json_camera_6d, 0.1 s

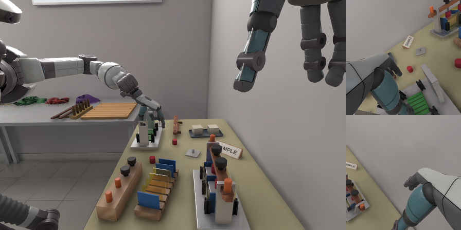R 152 -54 242, 2 95 32, 93 -14 35, 119, tips 21 -14 152, 30 130 154, 6 130 155. L -109 55 978, 4 96 27, -100 3 5, 64, tips 19 -1 153, 21 -116 155, 9 -54 92. Base. Camera 461, -2 -95 -32
{"right": {"position": [0.152, -0.054, 0.242], "rotation": [-0.372, -0.293, 0.881, 0.928, -0.137, 0.346], "gripper": 0.119, "thumb": [0.021, -0.014, 0.152], "index": [0.030, 0.130, 0.154], "middle": [0.006, 0.130, 0.155]}, "left": {"position": [-0.109, 0.055, 0.978], "rotation": [-0.042, 0.274, -0.961, -0.998, 0.029, 0.052], "gripper": 0.064, "thumb": [0.019, -0.001, 0.153], "index": [0.021, -0.116, 0.155], "middle": [0.009, -0.054, 0.092]}, "base": [0.000, 0.000, 0.000]}

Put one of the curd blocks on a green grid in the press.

{"right": {"position": [0.153, -0.053, 0.243], "rotation": [-0.372, -0.294, 0.881, 0.928, -0.136, 0.346], "gripper": 0.119, "thumb": [0.021, -0.014, 0.152], "index": [0.030, 0.130, 0.154], "middle": [0.006, 0.130, 0.155]}, "left": {"position": [-0.056, 0.041, 0.988], "rotation": [-0.023, 0.282, -0.959, -0.999, 0.031, 0.033], "gripper": 0.075, "thumb": [0.021, 0.006, 0.153], "index": [0.021, -0.122, 0.155], "middle": [0.009, -0.054, 0.093]}, "base": [0.000, 0.000, 0.000]}
